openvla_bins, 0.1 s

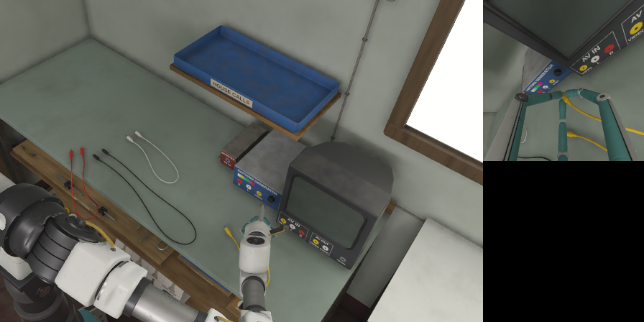R 62 181 1454, 10 -20 98, -15 97 21, 8, tips 0 -9 198, 10 4 199, -11 4 198. Base. Camera 1283, 8 -66 -74

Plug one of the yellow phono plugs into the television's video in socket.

132 133 128 127 138 139 0 127 127 128 128 128 128 128 128 128 128 128 128
